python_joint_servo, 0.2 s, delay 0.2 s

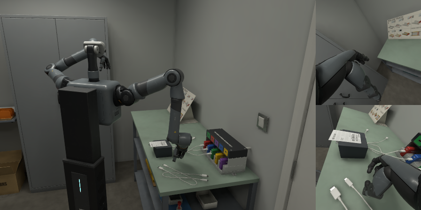R joints -5 122 -92 124 69 38 26, 136 -488 903, -12 30 -95, 99 -2 -14, 12, tips 18 27 108, 26 66 109, 6 44 75, -13 40 66. L joints 77 81 -33 121 86 -98 58, 521 207 1385, 0 0 -100, -100 0 0, 96, tips 17 13 122, 29 -106 123, 6 -107 125, -18 -107 121. Torso joints 767. Base. Camera -1116 -776 1668, 91 29 -30, 31 -95 1
right.servo_j([-0.084, 2.136, -1.599, 2.169, 1.201, 0.662, 0.448])
right.gripper.move(0.012)
right.move_thumb(0.018, 0.027, 0.108)
right.move_index(0.026, 0.066, 0.109)
right.move_middle(0.006, 0.044, 0.075)
right.move_ring(-0.013, 0.040, 0.066)
left.servo_j([1.339, 1.406, -0.582, 2.119, 1.497, -1.702, 1.008])
left.gripper.move(0.096)
left.move_thumb(0.017, 0.013, 0.122)
left.move_index(0.029, -0.106, 0.123)
left.move_middle(0.006, -0.107, 0.125)
left.move_ring(-0.018, -0.107, 0.121)
torso.move(0.767)
base.move(0.000, 0.000, 0.000)

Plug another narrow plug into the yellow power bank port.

right.servo_j([-0.027, 2.115, -1.690, 2.326, 1.776, 0.715, 0.272])
right.move_thumb(0.017, 0.027, 0.108)
right.move_index(0.025, 0.066, 0.109)
right.move_middle(0.006, 0.043, 0.074)
right.move_ring(-0.013, 0.040, 0.067)
